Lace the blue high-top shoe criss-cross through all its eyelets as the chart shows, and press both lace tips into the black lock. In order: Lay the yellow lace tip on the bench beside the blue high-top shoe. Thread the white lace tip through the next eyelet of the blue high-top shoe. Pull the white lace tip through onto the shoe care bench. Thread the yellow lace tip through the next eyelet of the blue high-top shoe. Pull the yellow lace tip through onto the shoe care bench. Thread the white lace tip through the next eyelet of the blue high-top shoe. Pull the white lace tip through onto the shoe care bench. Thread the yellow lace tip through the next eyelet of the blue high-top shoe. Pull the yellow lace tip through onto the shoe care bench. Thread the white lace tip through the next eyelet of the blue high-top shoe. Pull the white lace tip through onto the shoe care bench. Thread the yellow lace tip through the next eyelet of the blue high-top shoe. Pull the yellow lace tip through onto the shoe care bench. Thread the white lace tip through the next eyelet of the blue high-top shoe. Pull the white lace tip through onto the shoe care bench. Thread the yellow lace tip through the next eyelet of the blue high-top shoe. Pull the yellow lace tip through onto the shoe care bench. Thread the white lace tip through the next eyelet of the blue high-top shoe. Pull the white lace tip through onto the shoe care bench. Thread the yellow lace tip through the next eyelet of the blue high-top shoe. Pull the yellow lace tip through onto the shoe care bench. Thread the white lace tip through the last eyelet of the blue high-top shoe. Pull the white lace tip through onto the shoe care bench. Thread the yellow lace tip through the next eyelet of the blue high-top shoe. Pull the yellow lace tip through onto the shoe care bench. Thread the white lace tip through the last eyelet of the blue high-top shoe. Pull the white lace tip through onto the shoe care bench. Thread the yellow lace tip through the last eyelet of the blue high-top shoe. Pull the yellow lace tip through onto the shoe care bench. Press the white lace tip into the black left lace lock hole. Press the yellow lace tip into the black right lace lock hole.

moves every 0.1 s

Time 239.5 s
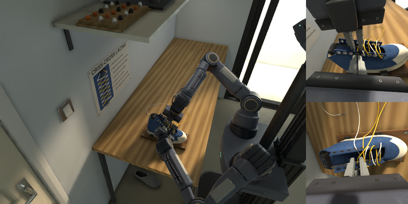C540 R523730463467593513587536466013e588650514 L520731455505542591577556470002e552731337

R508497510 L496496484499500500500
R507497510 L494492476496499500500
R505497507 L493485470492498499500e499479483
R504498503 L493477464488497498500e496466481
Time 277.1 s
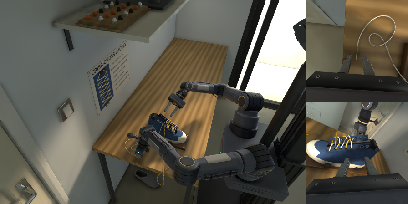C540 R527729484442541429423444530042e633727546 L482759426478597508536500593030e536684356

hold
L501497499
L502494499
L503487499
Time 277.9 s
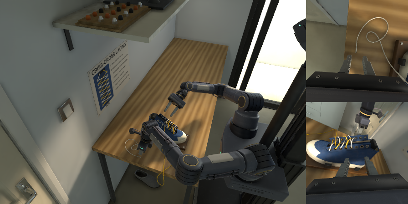C540 R527729484442541429423444530042e633727546 L487748425478597508533500594030e537678353

L537484497500489496500
L547494498501486495500e506486491
L553499499501484494500e505490492
L556502498500482494500e505490493
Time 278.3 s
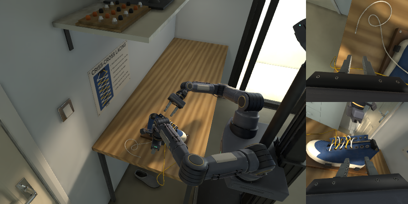C540 R527729484442541429423444530042e633727546 L506745424483598504513498599030e540671349

L556502498500482494500e504491496
L556503498500482494500e503493498
L557502499500482493500e502494499
L558503499500482493500
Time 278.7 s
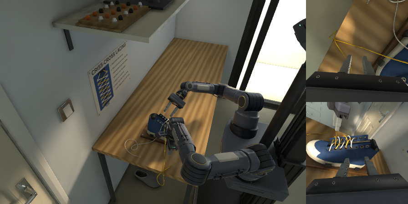C540 R527729484442541429423444530042e633727546 L529746423491600501487498599030e541667348

L557503499501482494500
L553502498500483494500e501495503
L547501499500486494500e500497503
L536501500500489496500e498501504
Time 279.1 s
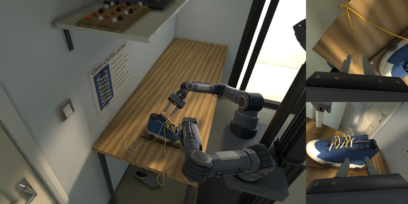C540 R527729484442541429423444530042e633728546 L549747423498600500466500594030e542664349

L524501500501492497500e499500502
L514501499
L506500499500498499500
hold
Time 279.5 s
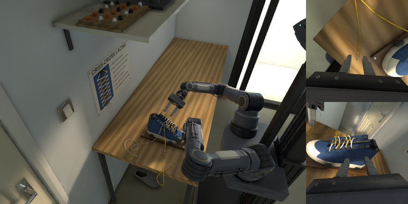C540 R527729484442541429423444530042e633727546 L554748423500600500460500592030e542664350

hold
hold
L502504500500501500494
L503509501
L505518503
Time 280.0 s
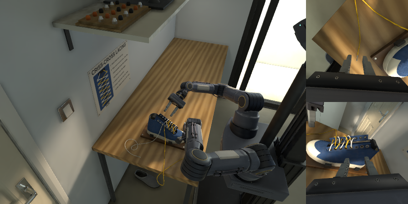C540 R527729484442541429423444530042e633727546 L554749423500600500461500592030e541665351

L507524504500501500500
L507526504500502500494e491520510
L506524503501501500494
L504519501
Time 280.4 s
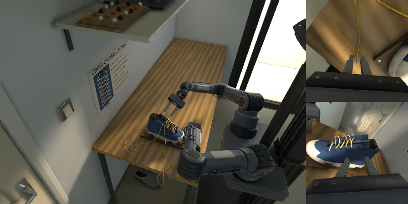C540 R527729484442541430423444530042e633727546 L557760425500600500462500593018e538672355

L502513500
L501508500
L501505500
hold
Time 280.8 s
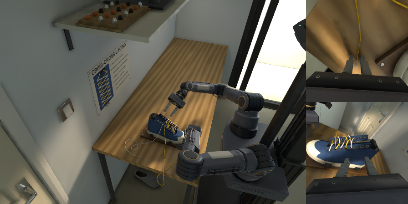C540 R527729484442541429423444530042e632727546 L557764425500600500462500592018e537674356

hold
L500500499500500500494
hold
hold
L501500499500500501494
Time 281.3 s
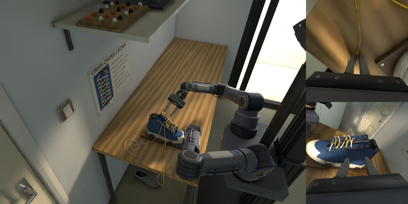C540 R527729484442541429423444530042e632727546 L557764425500600500462500592010e537674356

L501500500500500501496
L501500500500500500497
hold
L500500499500500500497
